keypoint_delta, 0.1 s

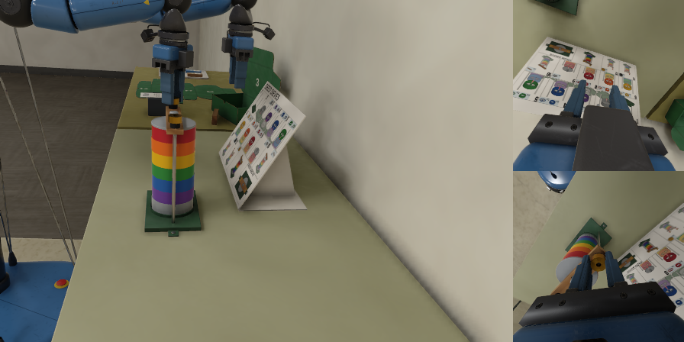R -179 247 1002, 0 100 0, 43 0 90, 27. L -33 229 1177, 0 100 0, -31 0 95, 46. Base. Camera 513, 4 38 92, 100 -9 0

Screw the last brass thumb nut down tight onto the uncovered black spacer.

R504499498504501530496501469 L501501499500499501500500501 B500500500
